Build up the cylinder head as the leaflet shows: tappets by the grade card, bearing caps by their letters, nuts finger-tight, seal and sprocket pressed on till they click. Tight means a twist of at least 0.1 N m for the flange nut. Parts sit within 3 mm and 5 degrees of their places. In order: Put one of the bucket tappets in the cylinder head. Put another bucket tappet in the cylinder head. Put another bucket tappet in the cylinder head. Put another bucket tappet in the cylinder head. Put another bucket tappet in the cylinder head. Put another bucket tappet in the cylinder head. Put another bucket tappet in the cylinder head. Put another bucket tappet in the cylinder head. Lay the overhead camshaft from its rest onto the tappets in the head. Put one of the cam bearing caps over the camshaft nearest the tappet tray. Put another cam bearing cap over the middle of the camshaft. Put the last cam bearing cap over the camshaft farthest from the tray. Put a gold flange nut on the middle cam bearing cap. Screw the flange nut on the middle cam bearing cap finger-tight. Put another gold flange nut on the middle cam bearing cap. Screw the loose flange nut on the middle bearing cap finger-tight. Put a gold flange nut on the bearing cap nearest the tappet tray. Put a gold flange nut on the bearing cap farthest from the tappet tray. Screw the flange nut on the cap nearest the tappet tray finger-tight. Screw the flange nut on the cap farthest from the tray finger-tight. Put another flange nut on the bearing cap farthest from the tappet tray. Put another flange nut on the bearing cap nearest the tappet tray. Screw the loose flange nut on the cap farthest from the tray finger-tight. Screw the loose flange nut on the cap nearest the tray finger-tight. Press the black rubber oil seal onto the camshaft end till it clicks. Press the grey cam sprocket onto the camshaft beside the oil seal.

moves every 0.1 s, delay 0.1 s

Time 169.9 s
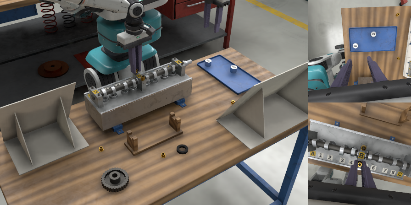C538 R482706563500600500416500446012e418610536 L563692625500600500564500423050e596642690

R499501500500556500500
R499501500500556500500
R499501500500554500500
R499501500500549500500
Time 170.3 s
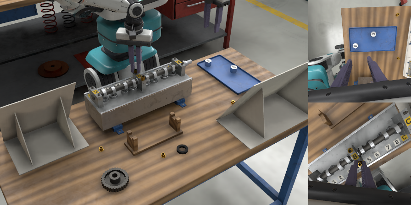C538 R482706563500600500404500526012e418609537 L563692625500600500564500423050e596642690

R499501500500541500511
R499501500500524500500
hold
hold
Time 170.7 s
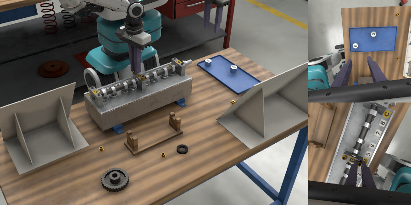C538 R482707563500600500427500569020e419606539 L563692625500600500564500423050e596642690

R501500500500497500500
R501499500500483500500
R501499499500467500500
R500500499500455500500
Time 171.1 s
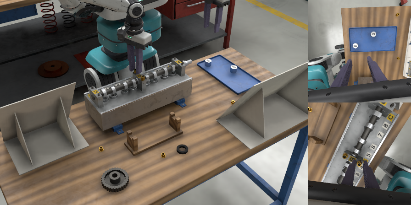C538 R482707563500600500416500555023e418606539 L563692625500600500564500423050e596642690

R500500500500448500500e498511493
R500500500500444500500
R500500500500444500500
R500501500500444500500e499510495
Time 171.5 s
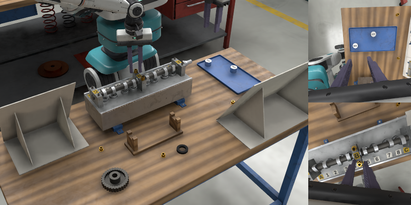C538 R482707563500600500402500480023e417612535 L563692625500600500564500423050e596642690

R500500500500444500500
R500500500500444500500
R500500500500445500500
R500500500500445500500e500508496
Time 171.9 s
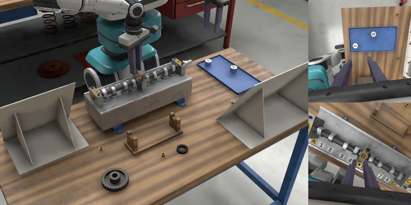C538 R482707563500600500450500413023e416617533 L563692625500600500564500423050e596642690

R500500500500444500500
R500500500500444500500
R500501500500444500500e501507498
R500500500500444500500
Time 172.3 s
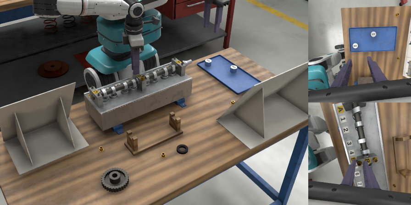C538 R482707563500600500531500405023e416621531 L563692625500600500564500423050e596642690

R500500500500444500500
R500500500500444500500e500507497
R500500500500444500500
R500500500500444500500
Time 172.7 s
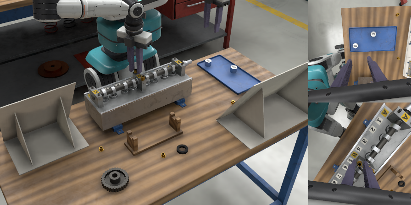C538 R482707563500600500592500460023e416624530 L563692625500600500564500423050e596642690

R500500500500445500500e500507498
R500500500499445500500
R500500500499444500500
R500500500500444500500e501505499
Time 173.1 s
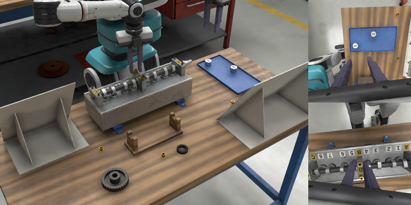C538 R482707563501600500591500541023e416627529 L563692625500600500564500423050e596642690

R500500500500445501500
R500500500500451501500
R500501500500459500477
R500500500500476500500e499500500
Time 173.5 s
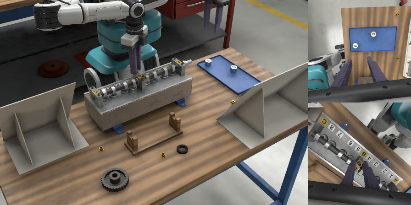C538 R482707563500600500536500593023e416630528 L563692625500600500564500423050e596642690

hold
hold
R500500500500500500500
hold
